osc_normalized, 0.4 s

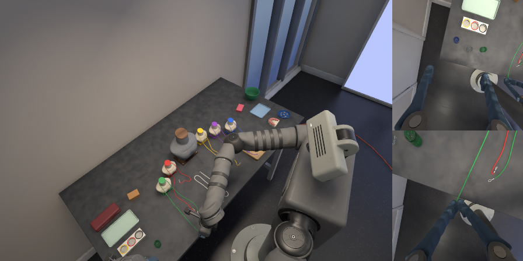R 362 268 899, 16 9 -98, 24 -97 -5, 0. L 451 544 1068, 17 -2 -98, -15 -99 0, 124. Camera 158 538 1999, 37 -55 -75, -87 -49 -7

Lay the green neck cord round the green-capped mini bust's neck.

[0.117, -0.029, -0.030, -0.005, -0.161, -0.016, 1.00, 0.000, 0.000, 0.000, 0.000, 0.000, 0.000, -1.00]
